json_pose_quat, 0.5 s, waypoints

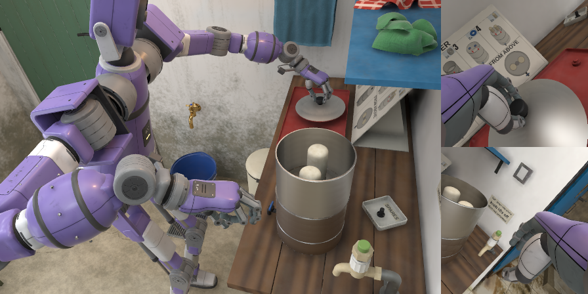R 399 -317 351, 30 8 -95, 92 24 31, 42, tips 15 19 124, 23 75 126, 6 75 126, -10 40 66. L 533 502 77, 22 -8 -97, -91 34 -24, 24, tips 15 -26 124, 25 -67 126, 6 -63 125, -10 -41 58. Base. Camera 538 -721 921, -26 70 -66, 96 25 -12
{"right": {"position": [0.399, -0.317, 0.351], "rotation": [0.094, 0.604, 0.782, 0.125], "gripper": 0.042, "thumb": [0.015, 0.019, 0.124], "index": [0.023, 0.075, 0.126], "middle": [0.006, 0.075, 0.126], "ring": [-0.010, 0.040, 0.066]}, "left": {"position": [0.533, 0.502, 0.077], "rotation": [0.070, -0.565, 0.817, -0.097], "gripper": 0.024, "thumb": [0.015, -0.026, 0.124], "index": [0.025, -0.067, 0.126], "middle": [0.006, -0.063, 0.125], "ring": [-0.010, -0.041, 0.058]}, "base": [0.000, 0.000, 0.000]}

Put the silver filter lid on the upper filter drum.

{"right": {"thumb": [0.015, 0.018, 0.124], "ring": [-0.010, 0.040, 0.065]}, "left": {"position": [0.534, 0.496, 0.084], "rotation": [0.070, -0.564, 0.817, -0.098], "gripper": 0.008, "thumb": [0.020, -0.067, 0.105], "index": [0.021, -0.043, 0.117], "middle": [0.005, -0.045, 0.116], "ring": [-0.010, -0.042, 0.057]}}
